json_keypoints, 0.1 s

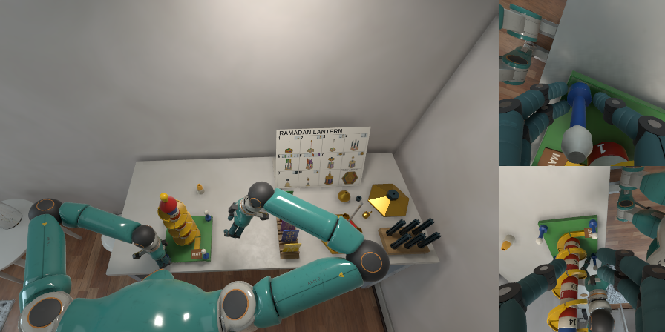R 327 -201 281, 3 42 -91, -100 7 0, 32, tips 0 -26 146, 12 24 146, -12 24 147. L 306 84 41, 0 -2 -100, 94 35 0, 26, tips 0 21 146, 12 -23 146, -12 -20 147. Base. Camera -15 -258 1112, 57 -2 -82, -5 -100 -1
{"right": {"points": [323.6, -251.5, 389.9, 353.4, -202.7, 281.2, 301.1, -199.0, 281.1], "thumb": [0.0, -25.5, 145.7], "index": [11.5, 23.9, 146.3], "middle": [-11.5, 24.3, 147.0]}, "left": {"points": [305.0, 86.7, 160.8, 327.0, 92.0, 40.8, 284.3, 76.0, 40.9], "thumb": [0.0, 20.9, 145.6], "index": [11.5, -23.2, 146.1], "middle": [-11.5, -20.3, 146.7]}, "base": [0.0, 0.0, 0.000]}

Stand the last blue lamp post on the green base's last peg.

{"right": {"points": [323.5, -251.5, 390.0, 353.3, -202.7, 281.3, 301.0, -199.1, 281.2], "thumb": [0.0, -26.0, 145.5], "index": [11.5, 24.2, 146.3], "middle": [-11.5, 24.2, 147.1]}, "left": {"points": [303.8, 87.5, 184.8, 329.4, 94.1, 64.8, 279.6, 75.5, 64.9], "thumb": [0.0, 24.9, 145.6], "index": [11.5, -24.2, 146.1], "middle": [-11.5, -23.8, 146.7]}, "base": [0.1, -0.2, 0.000]}
